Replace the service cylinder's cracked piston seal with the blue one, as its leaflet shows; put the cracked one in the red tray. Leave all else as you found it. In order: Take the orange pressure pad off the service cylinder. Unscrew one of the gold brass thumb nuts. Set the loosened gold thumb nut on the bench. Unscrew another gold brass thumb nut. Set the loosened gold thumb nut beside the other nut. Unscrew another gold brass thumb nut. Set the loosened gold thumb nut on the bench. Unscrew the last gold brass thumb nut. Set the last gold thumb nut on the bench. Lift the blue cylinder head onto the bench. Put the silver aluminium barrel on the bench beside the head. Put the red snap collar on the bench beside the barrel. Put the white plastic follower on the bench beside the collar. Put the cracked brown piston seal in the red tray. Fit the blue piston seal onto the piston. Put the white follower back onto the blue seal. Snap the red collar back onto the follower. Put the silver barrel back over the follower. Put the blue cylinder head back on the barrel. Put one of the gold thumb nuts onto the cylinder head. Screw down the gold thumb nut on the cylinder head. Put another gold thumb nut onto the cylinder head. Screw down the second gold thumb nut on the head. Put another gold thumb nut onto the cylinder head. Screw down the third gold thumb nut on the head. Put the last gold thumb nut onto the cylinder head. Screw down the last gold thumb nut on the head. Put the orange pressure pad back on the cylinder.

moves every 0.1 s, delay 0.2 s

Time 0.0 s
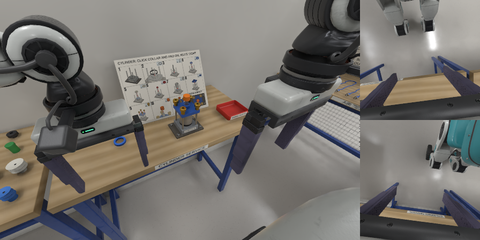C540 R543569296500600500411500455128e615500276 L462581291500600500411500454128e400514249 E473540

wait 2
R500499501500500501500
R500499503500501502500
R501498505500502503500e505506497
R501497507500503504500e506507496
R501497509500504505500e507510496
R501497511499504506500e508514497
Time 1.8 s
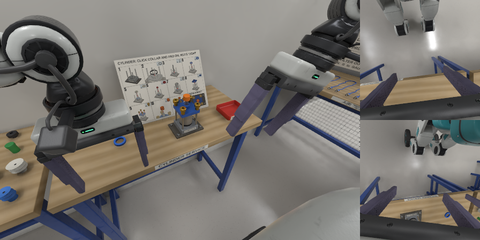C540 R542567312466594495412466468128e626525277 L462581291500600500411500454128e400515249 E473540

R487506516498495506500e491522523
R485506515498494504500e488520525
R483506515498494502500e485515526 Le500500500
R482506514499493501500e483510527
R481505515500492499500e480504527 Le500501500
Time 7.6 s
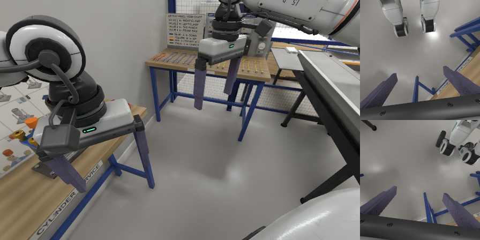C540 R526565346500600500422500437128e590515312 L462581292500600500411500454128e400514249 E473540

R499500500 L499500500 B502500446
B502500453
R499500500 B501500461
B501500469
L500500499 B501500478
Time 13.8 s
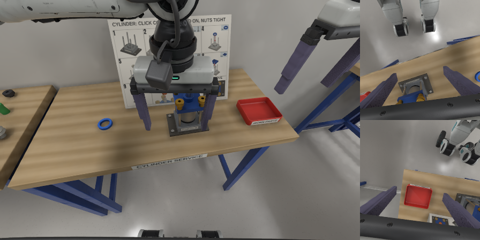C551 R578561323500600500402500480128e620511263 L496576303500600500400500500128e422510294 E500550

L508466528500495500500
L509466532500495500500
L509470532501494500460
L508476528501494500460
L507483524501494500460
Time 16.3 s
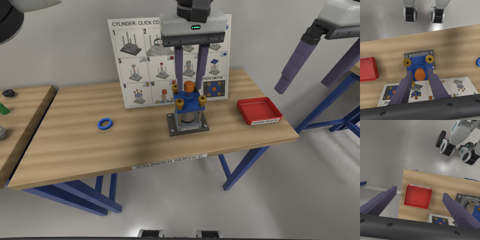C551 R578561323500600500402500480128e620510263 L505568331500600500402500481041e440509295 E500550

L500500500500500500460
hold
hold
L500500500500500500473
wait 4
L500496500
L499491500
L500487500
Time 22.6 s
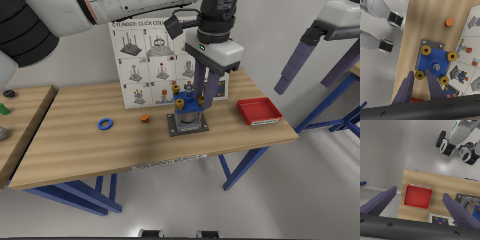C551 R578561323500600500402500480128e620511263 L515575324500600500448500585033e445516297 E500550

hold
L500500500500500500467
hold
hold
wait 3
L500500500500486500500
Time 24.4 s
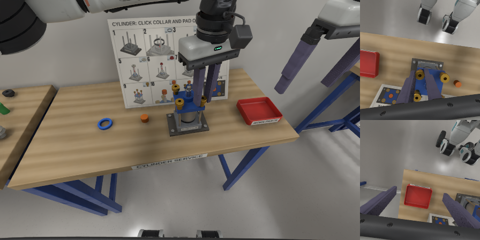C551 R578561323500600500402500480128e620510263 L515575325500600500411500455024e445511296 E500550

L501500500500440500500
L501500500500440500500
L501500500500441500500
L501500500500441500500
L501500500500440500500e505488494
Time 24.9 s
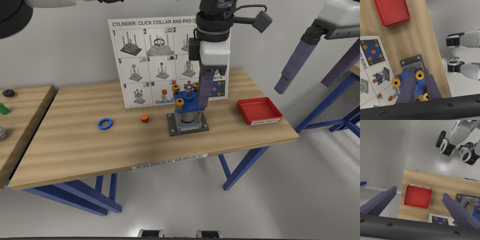C551 R578561323500600500402500480128e620510263 L515575324500600500513500401024e446506294 E500550

L501500501500440500500
L501500501500440500500
L500500501500440500500
L500500501500441500500
L500500501500441501500e508487491
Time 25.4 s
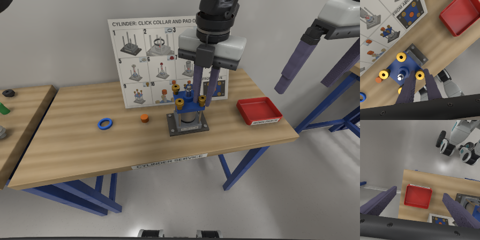C551 R578561323500600500402500480128e620510263 L515575324500600500595500469024e448500291 E500550

L500500501500440501500
L500500501500440501500
L500500501500441501500
L499500501500441501500
L499500500500440501500
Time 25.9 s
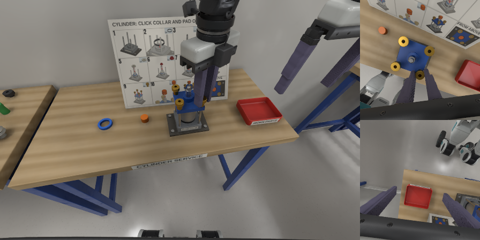C551 R578561323500600500402500480128e620511263 L515575324500600500570500572024e451494286 E500550

L499500500500453501510
L499500500500478501500
hold
hold
L500500500500500500500
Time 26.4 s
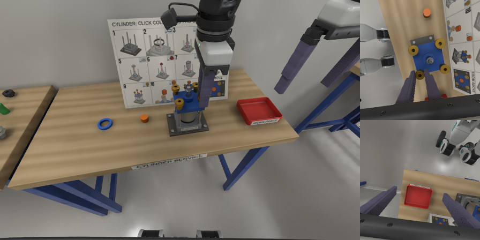C551 R578561323500600500402500480128e620511263 L515575325500600500490500600024e455489282 E500550

hold
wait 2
L500500500500525500500
L500501500500550500500e494508508
L500501500500559500500
L500500500500559500500
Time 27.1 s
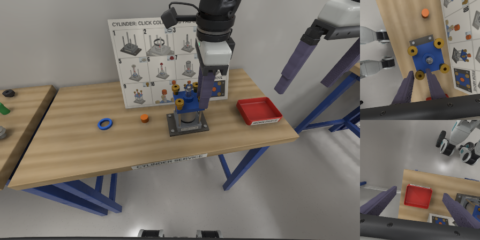C551 R578561323500600500402500480128e620511263 L515575325500600500504500600034e454490283 E500550

L500500500500560500500
L500500500500560500500
L500500500500559500500
L500500500500559500500
L500500501500559500500e496509506
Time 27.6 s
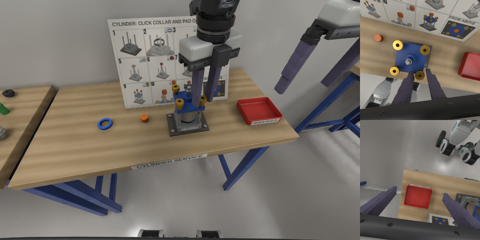C551 R578561323500600500402500480128e620511263 L515575324500600500592500540034e450496288 E500550

L500500500500560500500
L500500500500560500500
L500501500499559500500
L500500500499559500500
L500500500500560500500
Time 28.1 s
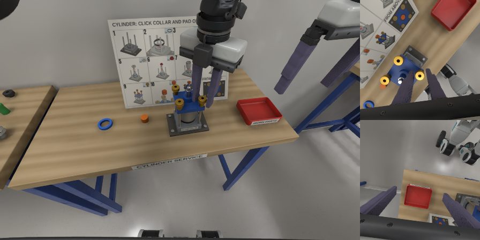C551 R578561323500600500402500480128e620511263 L515575324500600500582500443034e447502292 E500550

L500500500500560499500e497507503
L500500500500559499500
L500500500500559500500
L500500500500560500500
L500500500500560500500
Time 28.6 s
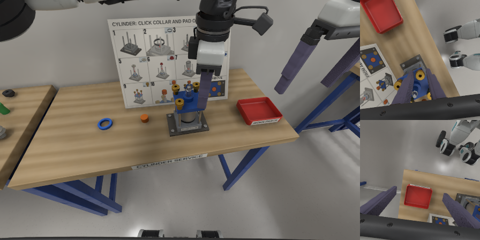C551 R578561323500600500402500480128e620511263 L515575325500600500474500403034e446507294 E500550

L500500500500559500500
L500500500500559500500
L500500500500555500466
L500501500500535501500
hold
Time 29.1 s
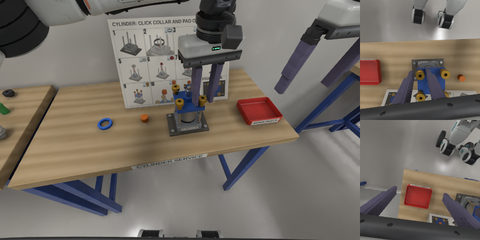C551 R578561323500600500402500480128e620511263 L515575325500600500402500481034e445513296 E500550

L500500500500502500500
L500500500
hold
L500500500500495500500e500496499
L500500500500475500500e500493498
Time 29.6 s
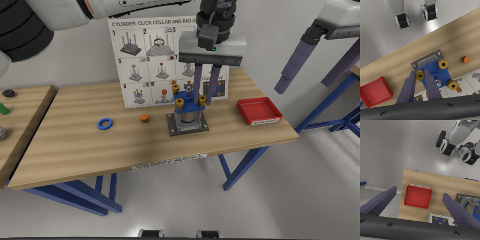C551 R578561323500600500402500480128e620511263 L515575325500600500401500513024e445514297 E500550

L500500500500453500500
L500500500500442500500
L500500500500441500500
L500500500500441500500
L500500500500440500500
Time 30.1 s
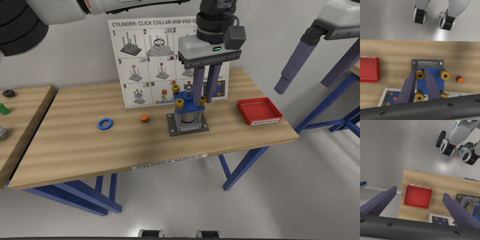C551 R578561323500600500402500480128e620511263 L515575325500600500411500455024e446511296 E500550

L500500500500440500500e503487495
L500500500500441500500
L501500500500441501500
L501500500500440501500
L501500500500440500500
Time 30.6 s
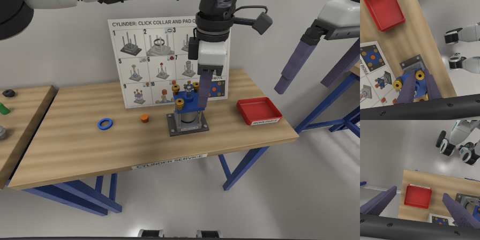C551 R578561323500600500402500480128e620511263 L515575325500600500501500400024e446506294 E500550

L500500500500440500500
L500500500500441500500
L500500500500441500500
L500500500500440501500e506487492
L500500500500440501500
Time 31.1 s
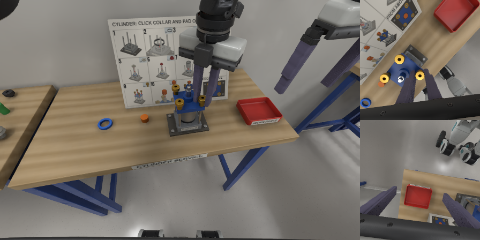C551 R578561323500600500402500480128e620511263 L515575324500600499591500458024e448501291 E500550

L500500500500440501500
L500500500500441501500
L500500500500441501500
L500500500500440501500
L500500500500440501500e513487488
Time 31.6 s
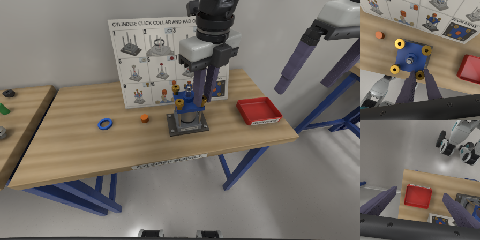C551 R578561323500600500402500480128e620511263 L515575324501600500577500563024e451495287 E500550

L500500500500445501510
L500500500500466501500
L500500500500488501500
hold
hold
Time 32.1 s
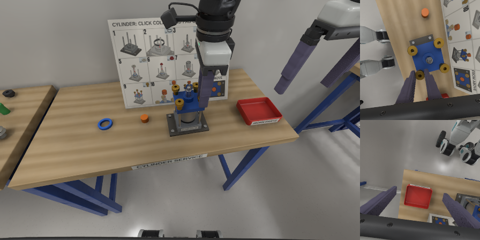C551 R578561323500600500402500480128e620511263 L515575325500600500492500600024e455489282 E500550

hold
L499500500499525500500
L499500500499550500500
L499500500500559500500
L500500500500559499500
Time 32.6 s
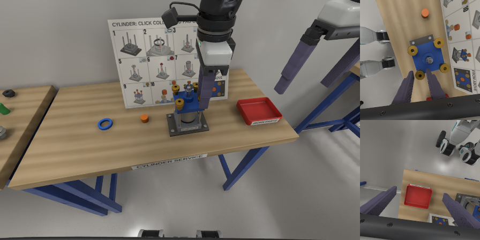C551 R578561323500600500402500480128e620511263 L515575324500600500505500600034e455490283 E500550

L501500500500559499500
L500500501500559500500
L500500500500560500500
L500500500500560500500e495509506
L500500500500559500500
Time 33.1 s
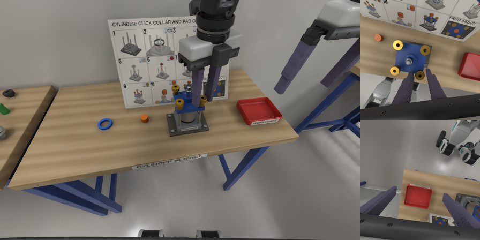C551 R578561323500600500402500480128e620511263 L515575324500600500587500550034e450497288 E500550

L500500500500559500500
L500500500500559500500
L500500500500560499500
L499501500500560499500
L500501500500559500500e497508503
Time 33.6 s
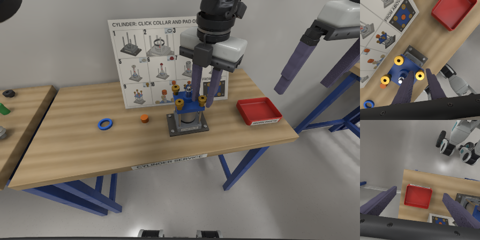C551 R578561323500600500402500480128e620511263 L515575324500600500576500435034e447503292 E500550

L500500500500559500500
L501499500500560500500
L500500500500560500500
L500501500500559500500
L500500500500559500500
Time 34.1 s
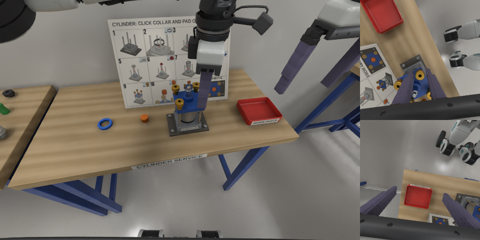C551 R578561323500600500402500480128e620511263 L515574324500600500474500403034e446508294 E500550

L500500500500560500500
L499500500500560501500e501504501
L500500500500555501466
L501500500500534500500
L500501500500512500500
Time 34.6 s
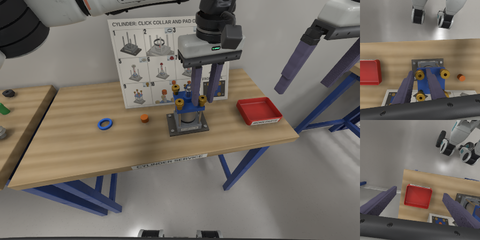C551 R578561323500600500402500480128e620511263 L515575324500600500402500482034e445512296 E500550

L499500500500502500500
hold
hold
L500500500500496500500
L500499500500475500500
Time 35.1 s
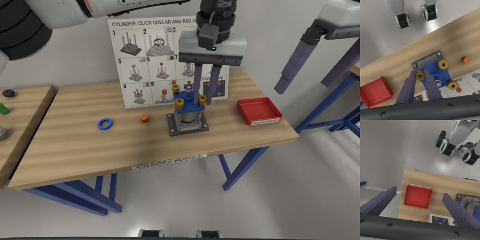C551 R578561323500600500402500480128e620511263 L515575324500600500401500513024e445513296 E500550

L500499500500453500500
L500499500500442500500
L500499500500440500500
L500499500500440500500e503490497
L500499500500441500500
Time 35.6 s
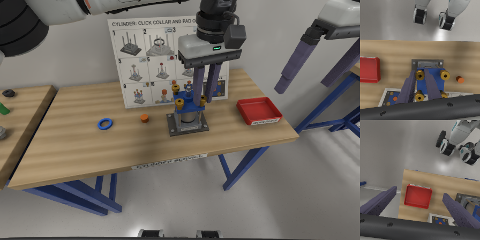C551 R578561323500600500402500480128e620510263 L515575324500600500411500455024e445512296 E500550

L500499500500441500500
L500499500500440500500
L500499500500440501500e503489495
L500499500500441501500
L500499500500441500500
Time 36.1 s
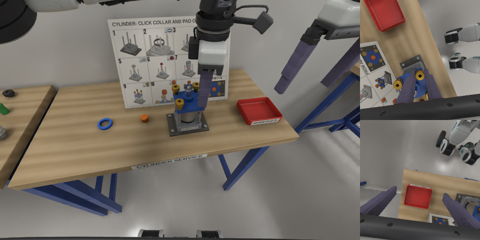C551 R578561323500600500402500480128e620511263 L515575324500600500501500400024e446507294 E500550

L500499500500440500500
L500499500500440500500e505487493
L500499500500440500500
L500500500500440501500
L500500500500441501500
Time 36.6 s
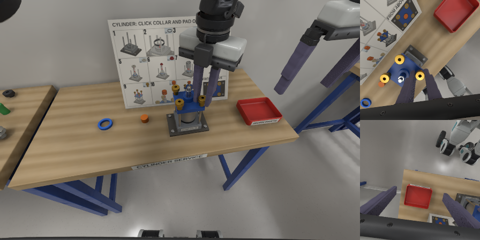C551 R578561323500600500402500480128e620511263 L515575324500600500591500458024e448501291 E500550

L500500500500441500500
L500500500500440501500
L500500500500440501500e510487490
L500500500500441500500
L500500500500441501500
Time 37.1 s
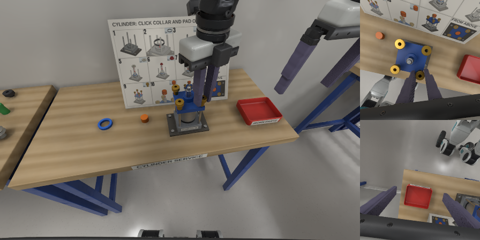C551 R578561323500600500402500480128e620511263 L515575325500600500577500564024e451495288 E500550

L500500500500445501510
L500500500500465500509
hold
hold
hold
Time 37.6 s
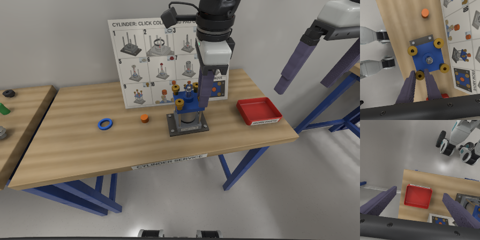C551 R578561323500600500402500480128e620511263 L515575325500600500495500600024e455490283 E500550

hold
hold
hold
L500500500500524500500
L500499500500549500500
L500499500500559500500
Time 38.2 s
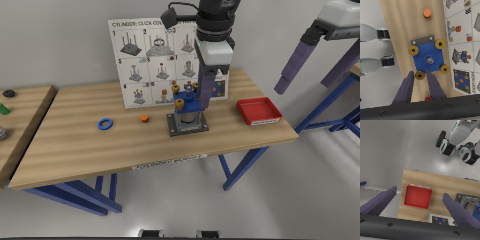C551 R578561323500600500402500480128e620511263 L515575324500600500495500600033e455490283 E500550

L499500500500559500500
L500501500500559500500e494510507
L500500500500560500500
L500500500500560500500
L500500501500559500500
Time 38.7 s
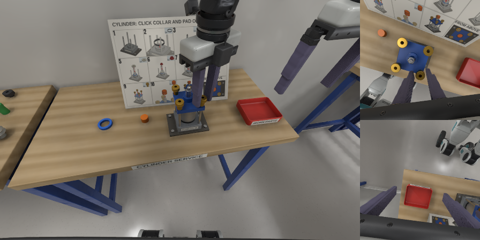C551 R578561323500600500402500480128e620510263 L515574324500600500587500550033e450495288 E500550

L500500500500559500500
L500500500500560500500
L500500500499560500500
L500500500499559500500e497508504
L500500500500559499500
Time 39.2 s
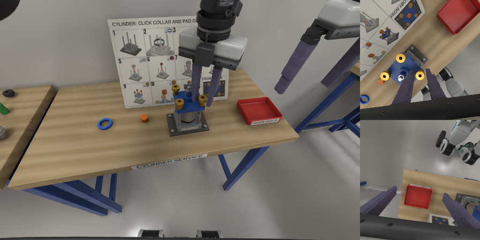C551 R578561323500600500402500480128e620511263 L515574324499600500582500443033e448502292 E500550

L500500500500560499500
L500500500500560500500
L501501500500559500500
L501500500500559500500
L500500500499559500500
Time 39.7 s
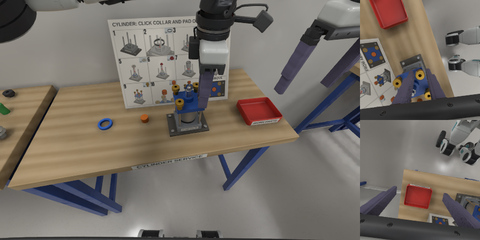C551 R578561323500600500402500480128e620511263 L515574324500600500485500401033e446507294 E500550

L499500500500560500500e500507503
L500501500500560500500
L500500500500559500500
L500500500500555500467
L500500500500535500500
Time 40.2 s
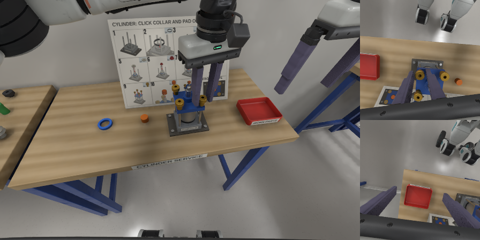C551 R578561323500600500402500480128e620511263 L515574325500600500404500470033e445512296 E500550

L500500500
L500500500500502500500
hold
hold
L500500500500495500500
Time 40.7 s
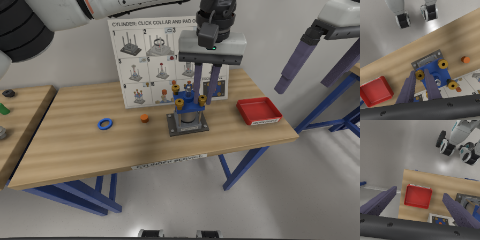C551 R578561323500600500402500480128e620511263 L515574325500600500401500513023e445514297 E500550

L500500500500475500500e501494498
L500500500500453500500
L500500500500442501500
L500500500500441500500
L500500500500441500500
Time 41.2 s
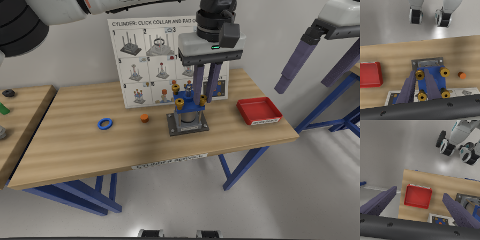C551 R578561323500600500402500480128e620510263 L515574325500600500406500465023e445512296 E500550

L500500500500440501500
L500500500500440500500e502488496
L500500500500440500500
L500500500500440501500
L500500500500441501500
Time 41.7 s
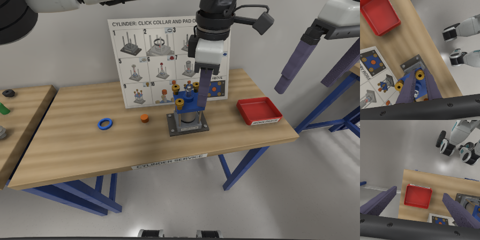C551 R578561323500600500402500480128e620511263 L515574324500600500490500400023e446508294 E500550

L500500500500441500500
L500500500500440500500
L500500500500440501500e505488493
L500500500500441501500
L500500500500441501500
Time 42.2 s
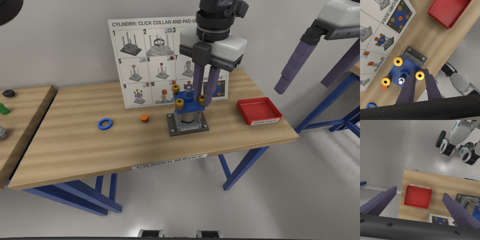C551 R578561323500600500402500480128e620511263 L515574324500600500586500448023e447503292 E500550

L500500500500440501500
L500500500500440501500
L500500500500441501500e508487491
L500500500500441501500
L499500500500440501500
